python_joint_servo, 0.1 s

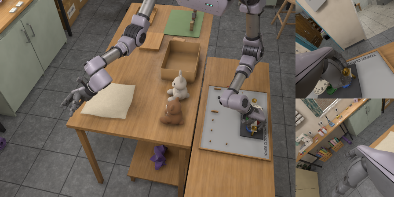R joints 48 -1 53 140 68 -34, 775 -276 354, 87 -8 -49, -31 -86 -40, 96, tips 15 -12 123, 26 105 124, 5 106 125, -16 106 122, -40 102 103. L joints -15 9 90 -21 -99 129, 230 436 91, -1 2 -100, 60 -80 -3, 29, tips 14 -25 124, 22 -69 125, 5 -69 126, -11 -40 66, -27 -38 59. Torso joints 675. Base. Camera 1211 526 1305, -53 -41 -74, -56 83 -6
right.servo_j([0.838, -0.023, 0.926, 2.437, 1.195, -0.597])
right.gripper.move(0.096)
right.move_thumb(0.015, -0.012, 0.123)
right.move_index(0.026, 0.105, 0.124)
right.move_middle(0.005, 0.106, 0.125)
right.move_ring(-0.016, 0.106, 0.122)
right.move_little(-0.040, 0.102, 0.103)
left.servo_j([-0.255, 0.165, 1.565, -0.368, -1.727, 2.244])
left.gripper.move(0.029)
left.move_thumb(0.014, -0.025, 0.124)
left.move_index(0.022, -0.069, 0.125)
left.move_middle(0.005, -0.069, 0.126)
left.move_ring(-0.011, -0.040, 0.066)
left.move_little(-0.027, -0.038, 0.059)
torso.move(0.675)
base.move(0.000, 0.000, 0.000)

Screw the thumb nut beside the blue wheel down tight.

right.servo_j([0.837, -0.022, 0.928, 2.438, 1.196, -0.599])
left.servo_j([-0.152, 0.216, 1.492, -0.139, -1.920, 2.555])
left.move_index(0.022, -0.068, 0.125)
left.move_ring(-0.012, -0.040, 0.066)
